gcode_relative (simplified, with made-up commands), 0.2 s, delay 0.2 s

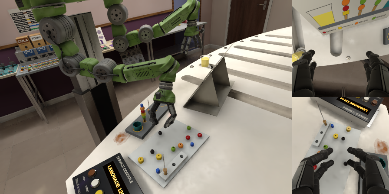R 556 -151 106, 9 -54 -84, -98 -19 2, 36, tips 19 -26 146, 18 26 146, -18 26 146, -18 -26 147. L 447 442 242, 0 0 -100, -28 -96 0, 126, tips 18 74 147, 18 -74 147, -18 -74 147, -18 74 147. Base. Camera 881 -604 595, -55 65 -52, 80 58 -14

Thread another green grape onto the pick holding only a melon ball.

T1 G91 G1 X24.6 Y-16.7 Z-14.0 A0.0 B0.2 C0.6 S35.9
T2 G91 G1 X0.3 Y0.0 Z-0.1
